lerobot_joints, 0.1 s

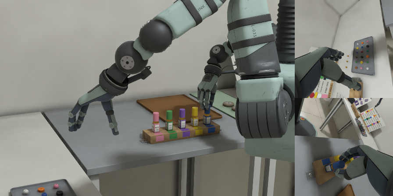R joints 136 36 -49 87 -68 -49 -88, 368 -451 901, 0 -1 -100, 21 98 -1, 26, tips 13 20 104, 20 58 105, 5 59 105, -9 34 56. L joints 170 -13 -36 129 -34 -11 -11, 433 287 1054, 0 0 -100, -100 0 0, 81, tips 13 10 103, 18 -89 104, 3 -89 105, -11 -90 102. Torso joints 681. Base. Camera -79 1223 1444, 36 -89 -29, -92 -38 0
{"right_j1.pos": 136.1, "right_j2.pos": 36.1, "right_j3.pos": -49.4, "right_j4.pos": 86.9, "right_j5.pos": -68.1, "right_j6.pos": -48.8, "right_j7.pos": -87.7, "right_grip.pos": 32, "right_thumb_x.pos": 12.7, "right_thumb_y.pos": 20.0, "right_thumb_z.pos": 104.4, "right_index_x.pos": 20.4, "right_index_y.pos": 58.1, "right_index_z.pos": 105.1, "right_middle_x.pos": 5.4, "right_middle_y.pos": 58.8, "right_middle_z.pos": 105.4, "right_ring_x.pos": -8.7, "right_ring_y.pos": 33.5, "right_ring_z.pos": 55.5, "left_j1.pos": 169.8, "left_j2.pos": -12.7, "left_j3.pos": -35.8, "left_j4.pos": 129.3, "left_j5.pos": -34.1, "left_j6.pos": -10.9, "left_j7.pos": -11.2, "left_grip.pos": 100, "left_thumb_x.pos": 12.6, "left_thumb_y.pos": 10.3, "left_thumb_z.pos": 103.3, "left_index_x.pos": 17.7, "left_index_y.pos": -89.0, "left_index_z.pos": 104.3, "left_middle_x.pos": 3.4, "left_middle_y.pos": -89.5, "left_middle_z.pos": 105.3, "left_ring_x.pos": -10.6, "left_ring_y.pos": -90.1, "left_ring_z.pos": 102.1, "t1.pos": 680.7, "forward.pos": 0.0, "left.pos": 0.0, "turn_left.pos": 0.0}

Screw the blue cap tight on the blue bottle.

{"right_j1.pos": 130.9, "right_j2.pos": 37.5, "right_j3.pos": -40.5, "right_j4.pos": 77.0, "right_j5.pos": -69.6, "right_j6.pos": -66.1, "right_j7.pos": -100.0, "right_grip.pos": 32, "right_thumb_x.pos": 12.8, "right_thumb_y.pos": 19.8, "right_thumb_z.pos": 104.5, "right_index_x.pos": 20.4, "right_index_y.pos": 58.0, "right_index_z.pos": 105.0, "right_middle_x.pos": 5.4, "right_middle_y.pos": 59.2, "right_middle_z.pos": 105.4, "right_ring_x.pos": -8.7, "right_ring_y.pos": 33.6, "right_ring_z.pos": 54.8, "left_j1.pos": 169.8, "left_j2.pos": -12.6, "left_j3.pos": -35.8, "left_j4.pos": 129.3, "left_j5.pos": -34.1, "left_j6.pos": -11.0, "left_j7.pos": -11.3, "left_grip.pos": 100, "left_thumb_x.pos": 12.6, "left_thumb_y.pos": 10.3, "left_thumb_z.pos": 103.3, "left_index_x.pos": 17.7, "left_index_y.pos": -89.0, "left_index_z.pos": 104.3, "left_middle_x.pos": 3.4, "left_middle_y.pos": -89.5, "left_middle_z.pos": 105.3, "left_ring_x.pos": -10.6, "left_ring_y.pos": -90.1, "left_ring_z.pos": 102.1, "t1.pos": 680.4, "forward.pos": 0.0, "left.pos": 0.0, "turn_left.pos": 0.0}
